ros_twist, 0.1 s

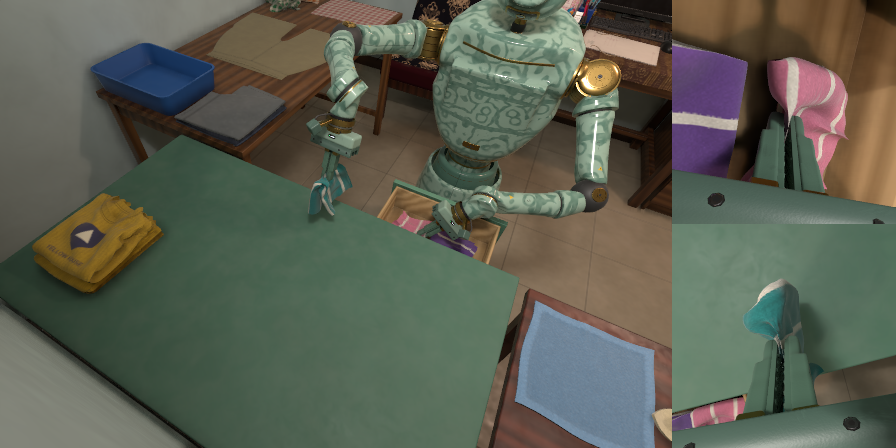R 717 -267 919, 35 -2 -94, -6 -100 0, 4. L 554 -16 664, 33 -60 -73, 0 -77 64, 3. Base. Camera 1311 67 1541, -57 -29 -77, -49 87 3

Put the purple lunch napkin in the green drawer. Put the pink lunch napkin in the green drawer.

right_twist: {linear: {x: 0.000, y: 0.000, z: 0.000}, angular: {x: 0.00, y: 0.00, z: 0.00}}
right_gripper: {position: 0.006}
left_twist: {linear: {x: 0.000, y: 0.000, z: 0.000}, angular: {x: -0.02, y: 0.01, z: -0.01}}
left_gripper: {position: 0.014}
cmd_vel: {linear: {x: 0.000, y: 0.000}, angular: {z: 0.00}}
